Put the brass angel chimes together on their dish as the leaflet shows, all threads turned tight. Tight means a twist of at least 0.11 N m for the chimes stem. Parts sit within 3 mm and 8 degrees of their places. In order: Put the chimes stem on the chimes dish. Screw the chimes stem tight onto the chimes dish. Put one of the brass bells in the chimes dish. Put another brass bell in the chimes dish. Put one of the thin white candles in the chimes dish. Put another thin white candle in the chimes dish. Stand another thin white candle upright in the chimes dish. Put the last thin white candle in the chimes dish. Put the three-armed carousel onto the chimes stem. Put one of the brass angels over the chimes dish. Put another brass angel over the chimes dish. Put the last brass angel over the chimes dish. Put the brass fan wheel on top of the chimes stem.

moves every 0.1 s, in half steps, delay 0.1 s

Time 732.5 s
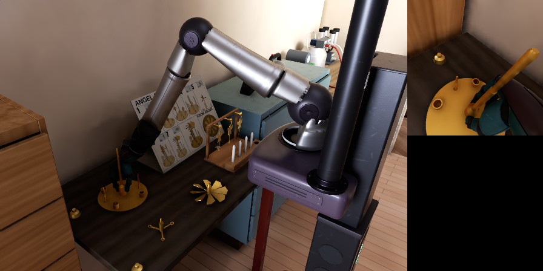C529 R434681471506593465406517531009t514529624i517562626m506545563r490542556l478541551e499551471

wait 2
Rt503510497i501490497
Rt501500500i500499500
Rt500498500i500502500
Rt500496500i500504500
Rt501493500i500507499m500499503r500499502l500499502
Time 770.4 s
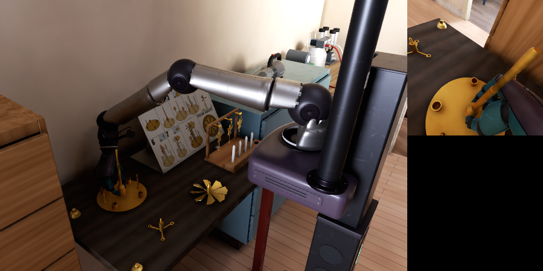C529 R433681470535594502458517411009t514530624i515563625m507544569r490540561l479540555e491579471

R505498509500616500500m500500497l500500498e525410513
R508498509500622500500e528408508
R509498508500626500500m500500497r500501498l500501498e529414506
R509498508500626500500e529422506
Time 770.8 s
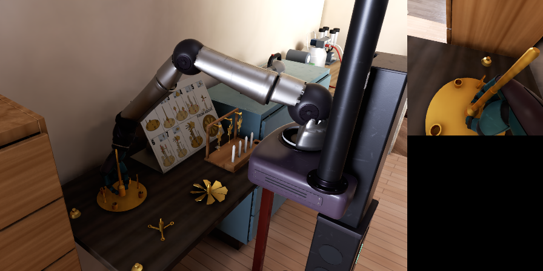C529 R433681471529594481414517451009t514529624i516563625m507544566r490540559l479540553e494566473

R510498505500626500500e530434511
R511498504502610499500t505521494m500501499r499501499l500501499
R511498504502586499500
R510498502502556499500
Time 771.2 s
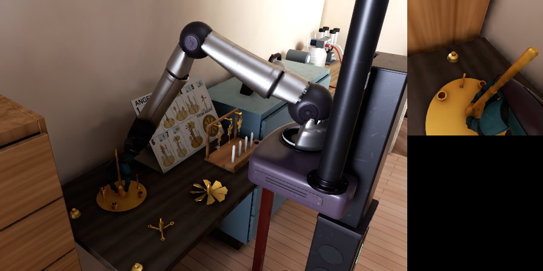C529 R433681471510594466403517518009t514529624i516563625m507545563r490542557l478541551e500553476

Rt505521493m500501499r500501499
hold
hold
hold
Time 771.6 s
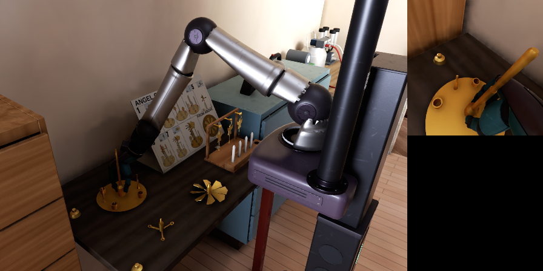C529 R434681471506594466406517531009t514530624i516563625m507545562r490542556l478541551e502552480

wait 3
Rt502511497i501491497
Rt499500500i500499500
Rt500498500i500502500
Rt500496500i500504500
Rt501494500i500506500m500499503r500499502l500499501
Rm500498507r500497503l500498505
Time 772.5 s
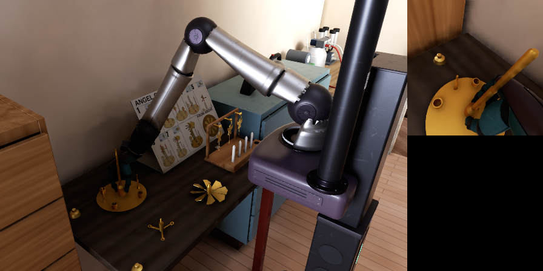C529 R434681471506594466406517531013t514527624i516566625m507545562r490542556l478541551e502552480

Rt501497500m500498507r500498506
Ri499500500m500499507r500499504
R503498500500494500500m499500505r500500503l501500502
R502498499500482500500r500500502l501500502
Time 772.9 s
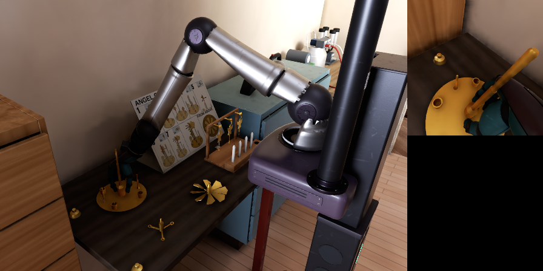C529 R434681471506594466406517531019t515523624i516571626m507543570r490540561l478539555e502552480

R497496497500458500500t500501500m500500502r500500502
R496496495500426500500r500500502l500500502
R496498495500400500500r500500502l500500502
R499498496500384500500m500501501r500500502e468562485
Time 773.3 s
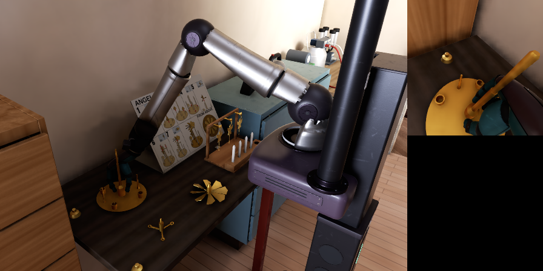C529 R433681470514594468402516506018t515523624i515570626m507543574r490540564l478539558e499555474

R500500497500376500500r500500502
R502498496502374499500
R502498493502374499500
R502498493502376499500
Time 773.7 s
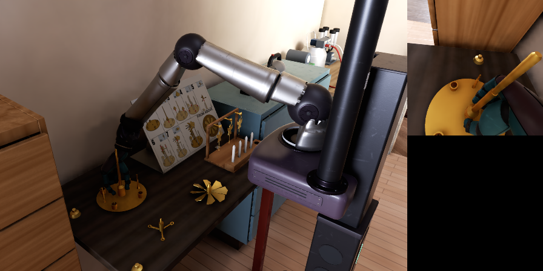C529 R433681470529594482415516451018t515524624i515570626m506544574r490540566l478539559e495564473

R505498496499390498500
R505498496499416498500
R504498499499446498500
R504498499500472500500
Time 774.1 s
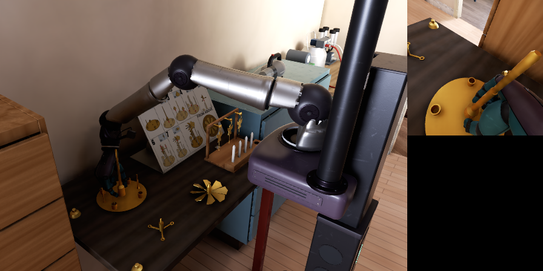C529 R433681470534594504463517409018t515524624i515570626m506544574r490540566l478539559e491580471

hold
R503498500500496500500
hold
R503498500
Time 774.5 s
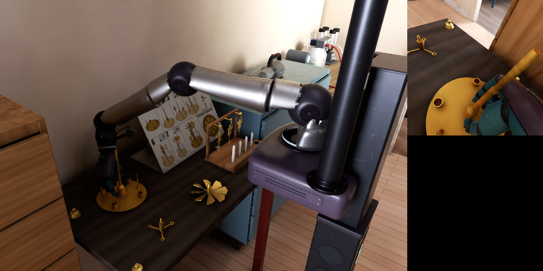C529 R433681470534594506471517406018t515524624i515570626m506544574r490540566l478539559e491581471

hold
Rt500505500i500494500
hold
Rt500505500i500494500
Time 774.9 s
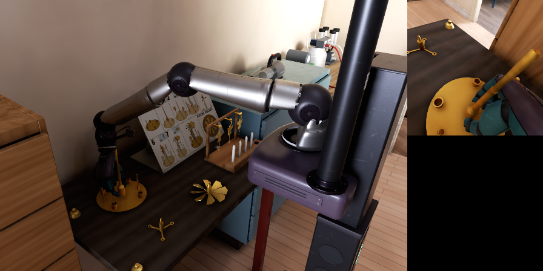C529 R433681470534594506471517406015t515526624i515568626m506544574r490540566l478539559e491581471

Rt500504500i500496500
Rt500501500
Rt500507498i501490497m500500499r500500499
R503498500t501515495i503483494m500500497r500500497l501500497
Rt502520493i504479492
R503498500500506500500m500500497r500500497
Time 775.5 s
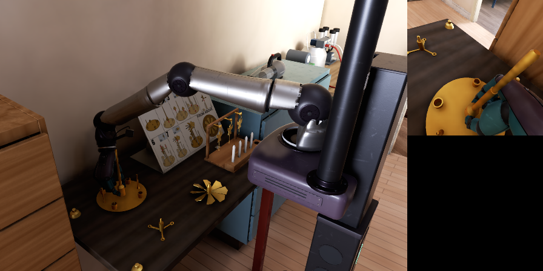C529 R433681470534594506471517406009t515529624i516563625m507544572r490540564l479539557e491581471

R501498502500518500500t502520494m500500497r500500497l501500498e502488496
R503496503500542500500m500500497l500500498
R502496506500572500500m500500497r500500497l500500498
R504498507500600500500m500500497r500500497l500500498
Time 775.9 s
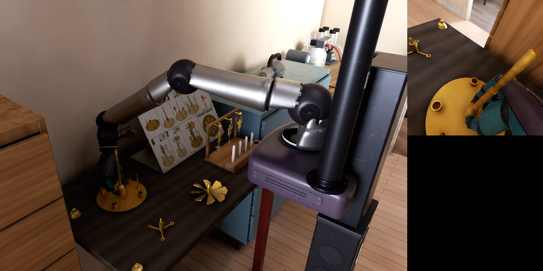C529 R433681470535594500454517413009t514529624i516563625m507544569r490540561l479539555e491577471

R505498509500616500500
R507496508500624500500t504520493i502481493m500500497r500501498l500501498e528408511
R508496506500626500500e528414505
R508496506500626500500m500500497r500501498e530422504
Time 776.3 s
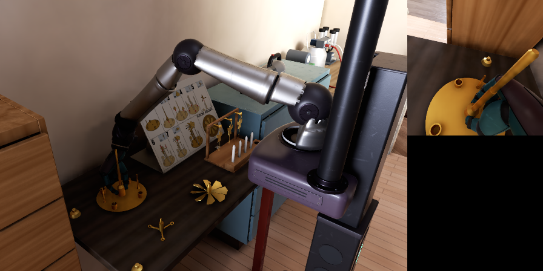C529 R433681470528594478411517458009t514529624i516562625m507544565r490540558l479540552e496562474

R510496505500626500500e530434511
R511498504500610500500t504520494i503482494m500501498r500501499l500501499e530450519
R511498504502586499500
R510498502502556499500
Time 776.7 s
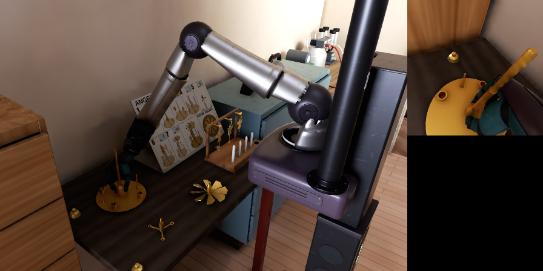C529 R433681471510594466403517518010t514529624i516563625m507545563r490541557l478541551e500553476

R508498501502530499500t505520493r499502499
hold
R506498500
hold
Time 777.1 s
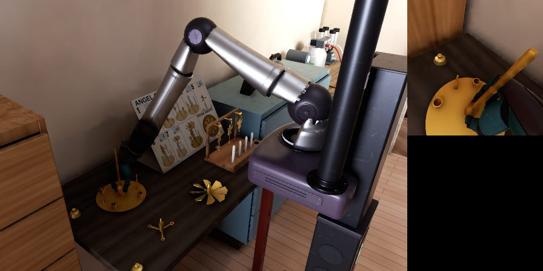C529 R433681471506594466406517530009t515530624i516563626m507545563r490543556l478541551e502552480

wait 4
R506498500
hold
hold
Rt503515496i502485495
Rt501505499i500495499
Rt500499500i500501500
Rt500497500i500503500
R506498500t500495500i500505500
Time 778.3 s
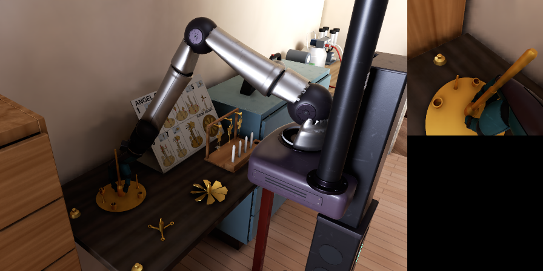C529 R433681471506594466406517530011t515529624i516565626m507545563r490543556l478541551e502552480

Rt500494500i500505500m500499505r500498504l500500503
R504498499t500497500m500499506r500499504l500499503
Rm500500506r500498507l501497504
R502498499500498500500i499500499m499500506l501498505
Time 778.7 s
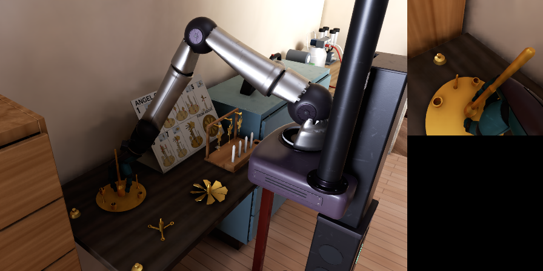C529 R434681471506594466406517530019t515523624i516571626m507544567r490541559l478541554e502552480

R502498499500488500500m499500505r500500504l500500503
R499498498498472501500m500500502r500500502l500501503
R496498495498440501500m500500502r500500502l500500502
R495498497500412500500
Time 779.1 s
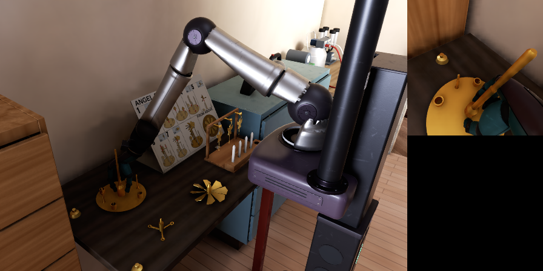C529 R434681471508594466405517525019t515523624i515571625m506544572r490541564l478540558e501552477

R496498495500390500500e468552475
R499498496502380499500m500500501r500500501
R502498496502374499500
R502498493502374499500
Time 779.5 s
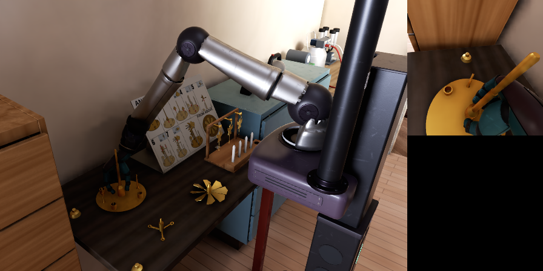C529 R433681470525594477407517466019t515524624i515571625m506544574r490540566l478539559e496562473

R503498495500374500500
R503498495500380500500
R505498496499402498500
R505498496499430498500
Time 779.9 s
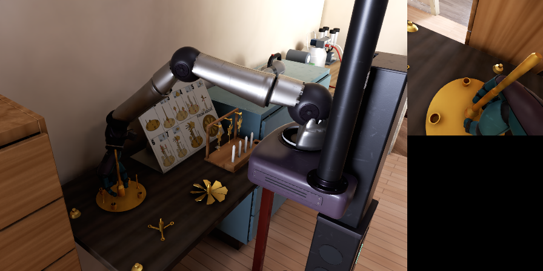C529 R433681470534594499450517415019t515524624i515571625m506544574r490540566l478539559e492576472

R503498497499458498500
R504498499500480500500
hold
R503498500
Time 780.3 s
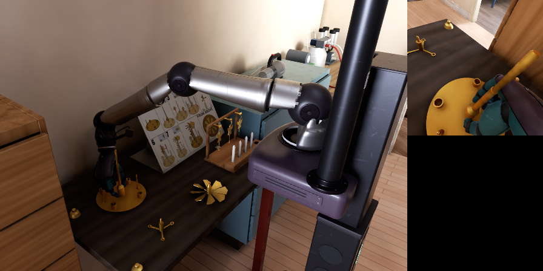C529 R433681470534594506471517406019t515524624i515571625m506544574r490540566l478539559e491581471

hold
hold
Rt500504500i500497500
hold
Rt500504500i500497500
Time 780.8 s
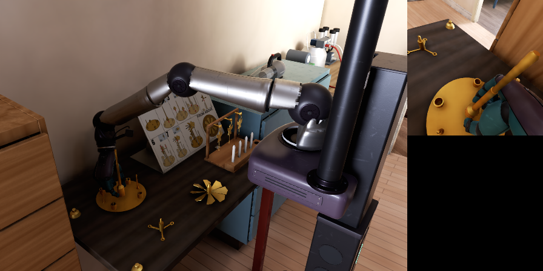C529 R433681470534594507472517406015t515526624i515569625m506544574r490540566l478539559e491581470

Rt500504500i500496500
hold
Rt500501500i500496500
Rt500498500i500496500
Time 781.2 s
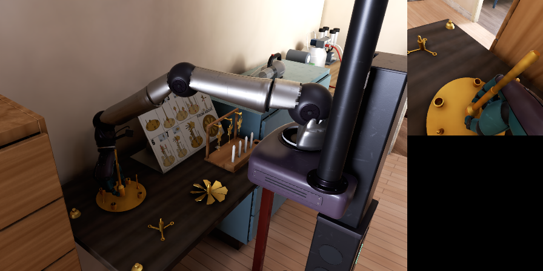C529 R433681470534594507472517406012t515528624i515566625m506544574r490540566l478539559e491581471

Rt500504499i500497499
Rt501513497i502490497m500500498r500500497l501500498
Rt502520494i503483494m500500497
R503498500500502500500i503483494m500500497r500500497l501501497
R503498500500512500500t501519494i502482494m500500497r500500497
R503496500500528500500m500500497l501501498e502478499
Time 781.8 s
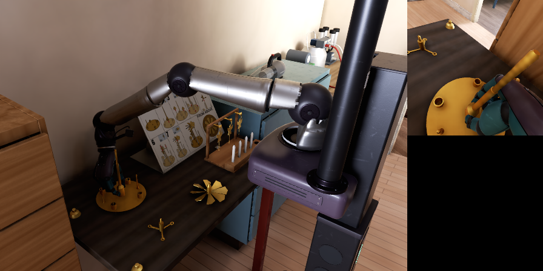C529 R433681470534594507471517406009t515530624i516564625m506544571r490540563l479540557e491581471

R503496503500558500500t502518494m500500497r500500497l500500498
R502498506500588500500t503519494m500500497r500500497l500500498
R504498507500610500500
R504498507500622500500m500500497r500501497l500501498
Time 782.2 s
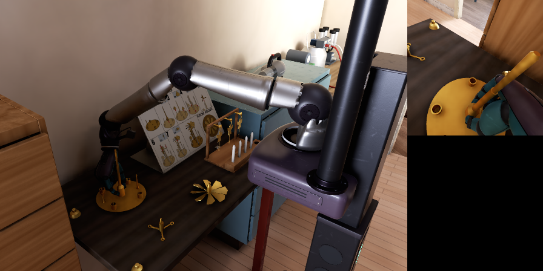C529 R433681470535594498449517416009t515530624i515563625m506544568r490540560l479540554e492575471

R507498508500626500500e529410509
R507498505500628500500i503484495m500500497r500501498l500501498e528418502
R507498505500626500500e528428502
R508498503500620500500e529440512
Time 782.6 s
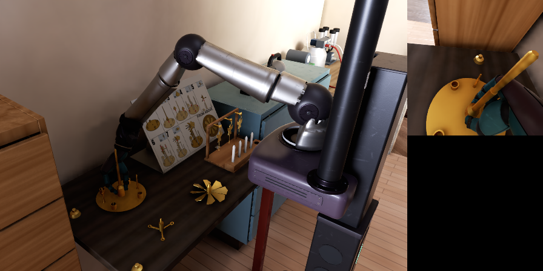C529 R433681470526594476408517466009t515529624i515563625m507544565r490541557l478541552e496561474

R511498504500598500500m500501499r500501499l500501499e527458522
R511498504502572499500e523476530
R508498501502542499500e515488524
hold
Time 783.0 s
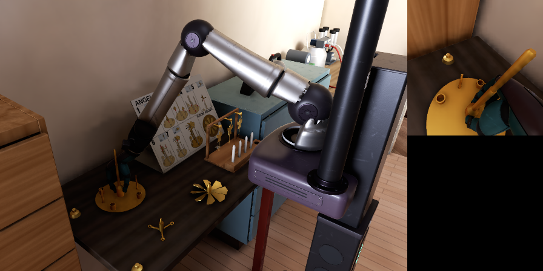C529 R433681470508594465405517525009t515530624i516564625m507545563r490542556l478542551e501553478

R506498500
hold
hold
hold
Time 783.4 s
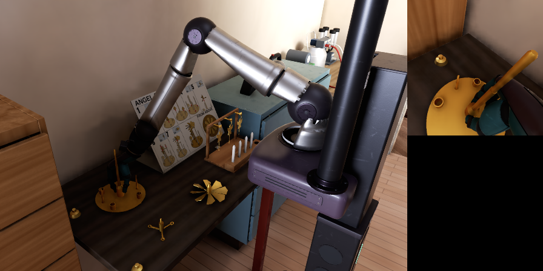C529 R433681470506594465406517530009t515530624i516564625m507545563r490542556l478542551e502552479

Rt502510497i501491497
Rt499500500i500499500
Rt500498500i500502500
Rt500496500i500504500
Rt500496500i500504500
hold
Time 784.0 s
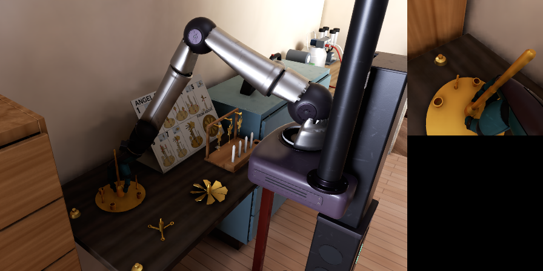C529 R433681470506594465406517530014t515527624i516568625m507545563r490542556l478542551e502552479

Rt500497500m500499504r500499502l500499501
Ri499501500m500498507r500498506l501498505
R500498500500494500500m500498508l501497505
R500498500500482500500m500500506l501498505
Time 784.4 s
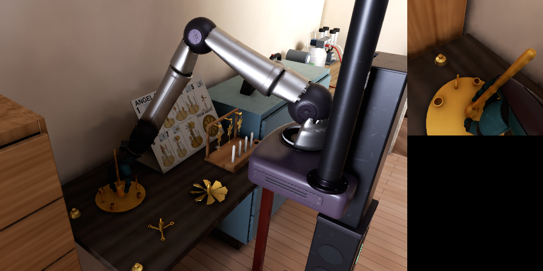C529 R433681470506594465406517530017t515524624i516570625m507543568r490540560l478540554e502552479

R496498498500456500500m500500502r500500502l500500503
R495498497500426500500m500500502r500500502l500500503
R495500497500400500500m500500502r500500502
R497498497500382500500r500500502e471564488
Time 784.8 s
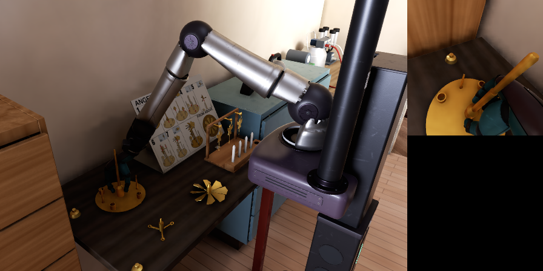C529 R432681470514594468402517505018t515524624i515570625m507543572r490540563l478539558e499554475

R500500497500376500500m500501502r500500502
R500498494500372500500
R502498493500372500500
R503498495502374499500
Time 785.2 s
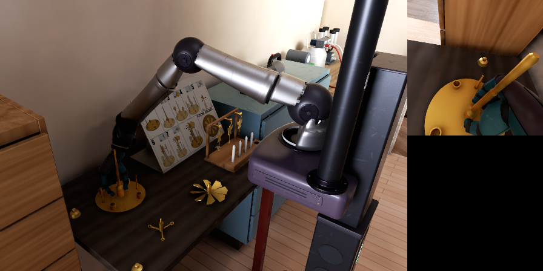C529 R432681469532594487426517435018t515524624i515570625m507544574r490540566l479539559e494568473

R503498495502390499500l500500501
R505498496500416500500
R505498496499444498500
hold
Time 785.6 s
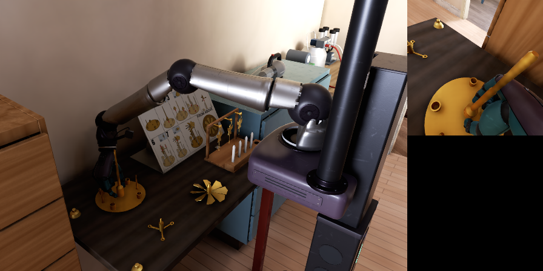C529 R432681469534594504465517408018t515524624i515570625m507544574r490540566l478539560e491579471

hold
R503498500500496500500
hold
hold
hold
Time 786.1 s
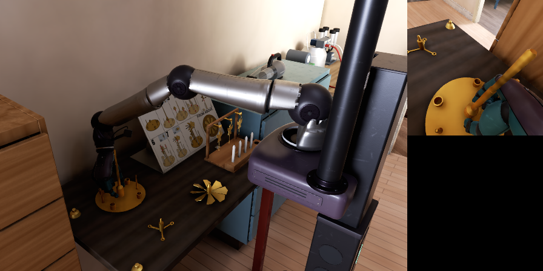C529 R432681470534594507473517405018t515524624i515570625m507544574r490540566l478539560e490583470

hold
hold
R500498500
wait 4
Rt500505500i500495500
hold
